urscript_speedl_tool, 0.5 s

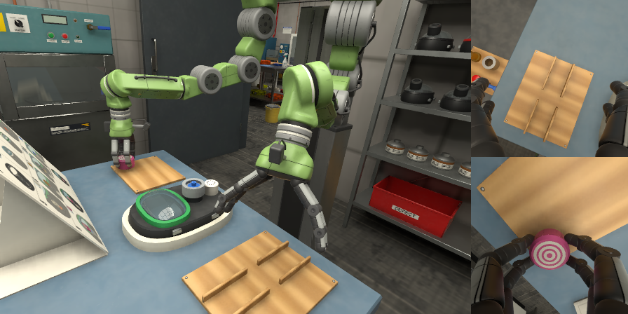R -355 398 850, 0 100 0, 17 0 -99, 42, tips 19 -29 146, 18 29 146, -18 29 146, -18 -29 146. L 74 289 375, -21 89 -40, -88 0 47, 126, tips 18 90 136, 18 -90 137, -18 -90 136, -18 90 137. Base. Camera 435, 3 39 92, 100 -6 0

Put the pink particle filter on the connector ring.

speedl(in_tool([0.008, 0.011, -0.096, -0.01, -0.01, -0.33]), a=5) # right
rq_move(201) # right
set_thumb([0.000, 0.000, 0.000]) # right
set_index([0.000, 0.000, 0.000]) # right
set_middle([0.000, 0.000, 0.000]) # right
set_ring([0.000, 0.002, -0.001]) # right
speedl(in_tool([0.000, 0.000, 0.000, 0.00, 0.00, 0.00]), a=5) # left
rq_move(0) # left
set_thumb([0.000, 0.000, 0.000]) # left
set_index([0.000, 0.000, 0.000]) # left
set_middle([0.000, 0.000, 0.000]) # left
set_ring([0.000, 0.000, 0.000]) # left
set_base([0.000, 0.000, 0.000])
